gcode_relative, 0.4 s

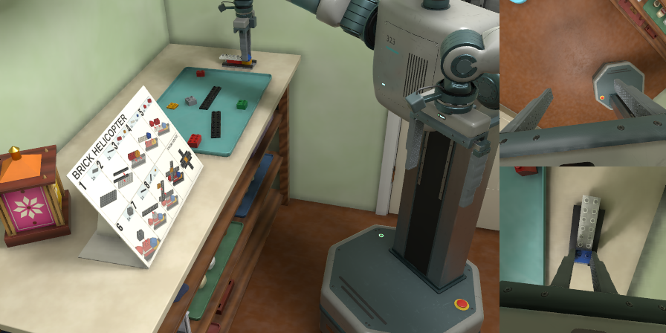R 124 -842 845, 0 0 -100, -74 -67 0, 31. L 381 356 1106, 0 0 -100, 0 -100 0, 128. Base. Camera 1078 884 1757, -38 -71 -60, -86 51 -5

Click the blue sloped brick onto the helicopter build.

T1 G91 G1 X-0.2 Y-0.5 Z-0.3 A0.0 B0.0 C0.0 S41.7
